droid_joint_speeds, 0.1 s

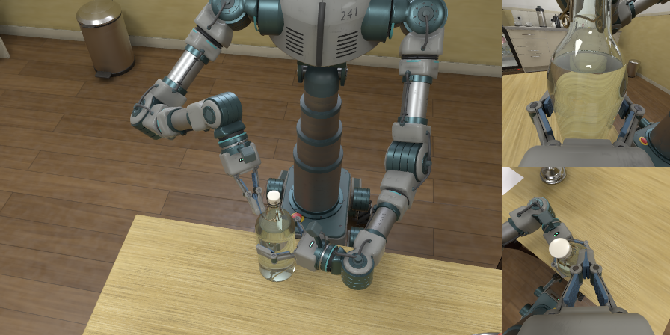R joints 49 34 -40 124 -133 85 24, 518 -87 1008, 57 42 -71, 59 -80 0, 0. L joints 43 3 -28 54 -74 90 -90, 502 -69 891, -34 -94 -6, -94 34 0, 87. Torso joints 353. Camera 1165 79 1896, -64 -17 -75, -19 98 -6

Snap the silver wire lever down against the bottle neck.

[-0.02, 0.02, 0.01, 0.01, 0.00, -0.02, -0.01, 1.00, 0.00, 0.00, 0.00, 0.00, 0.00, 0.00, 0.00, 0.20, 0.000]
